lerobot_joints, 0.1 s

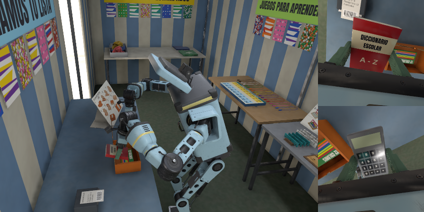R joints 101 47 -77 116 -95 98 -100, 438 -205 172, -2 0 -100, -21 -98 1, 65. L joints 99 55 -57 114 77 -103 56, 504 288 279, 30 0 -95, 5 -100 2, 81. Torso joints 437. Base. Camera 422 1246 1041, -12 -88 -46, -99 11 4
{"right_j1.pos": 100.5, "right_j2.pos": 46.8, "right_j3.pos": -76.7, "right_j4.pos": 116.0, "right_j5.pos": -95.2, "right_j6.pos": 98.0, "right_j7.pos": -100.0, "right_grip.pos": 59, "left_j1.pos": 99.0, "left_j2.pos": 54.9, "left_j3.pos": -56.5, "left_j4.pos": 114.1, "left_j5.pos": 76.6, "left_j6.pos": -102.8, "left_j7.pos": 55.5, "left_grip.pos": 74, "t1.pos": 437.3, "forward.pos": 0.0, "left.pos": 0.0, "turn_left.pos": 0.0}

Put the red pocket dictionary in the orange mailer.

{"right_j1.pos": 100.3, "right_j2.pos": 38.3, "right_j3.pos": -78.9, "right_j4.pos": 112.3, "right_j5.pos": -97.7, "right_j6.pos": 96.9, "right_j7.pos": -100.4, "right_grip.pos": 51, "left_j1.pos": 94.5, "left_j2.pos": 56.5, "left_j3.pos": -58.3, "left_j4.pos": 118.1, "left_j5.pos": 78.8, "left_j6.pos": -102.5, "left_j7.pos": 60.0, "left_grip.pos": 65, "t1.pos": 437.1, "forward.pos": 0.2, "left.pos": -0.2, "turn_left.pos": 0.0}
